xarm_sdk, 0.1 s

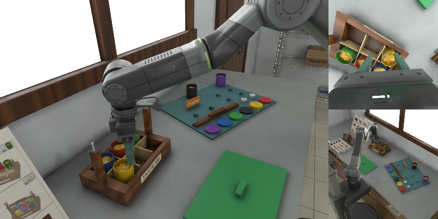R 677 390 115, 0 1 -100, -64 77 0, 65. Base. Camera 299 759 526, 50 -73 -48, -84 -54 -5
arm.set_servo_cartesian([676.6, 390.3, 115.5, 179.9, 0.3, -140.1])
arm.set_gripper_position(502)
base.move(0.0, 0.0, 0.0)

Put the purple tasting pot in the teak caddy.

arm.set_servo_cartesian([666.1, 329.4, 126.7, 179.9, 0.2, -140.2])
arm.set_gripper_position(556)
base.move(0.0, 0.1, 0.0)
